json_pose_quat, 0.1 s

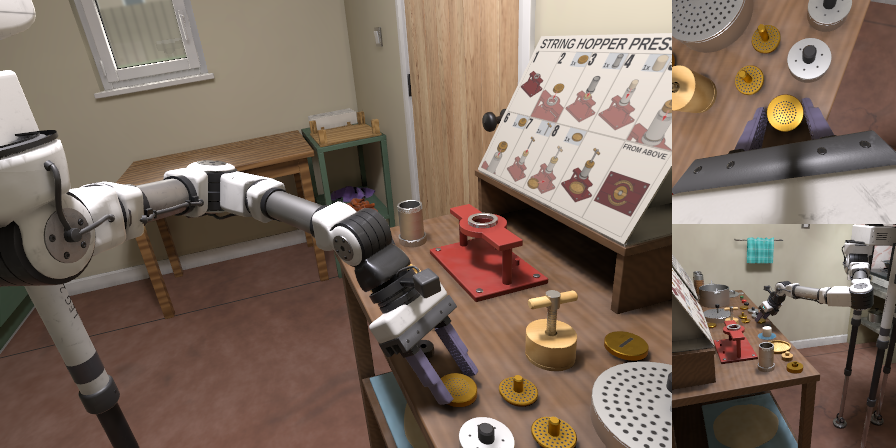R 705 -25 25, 41 -46 -79, -75 -66 -1, 50. Base. Camera 593 -474 467, -2 92 -40, 99 -5 -15
{"arm": {"position": [0.705, -0.025, 0.025], "rotation": [0.129, 0.861, -0.393, 0.297], "gripper": 0.050}, "base": [0.000, 0.000, 0.000]}

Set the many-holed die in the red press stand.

{"arm": {"position": [0.711, -0.010, 0.056], "rotation": [0.119, 0.873, -0.364, 0.301], "gripper": 0.040}}
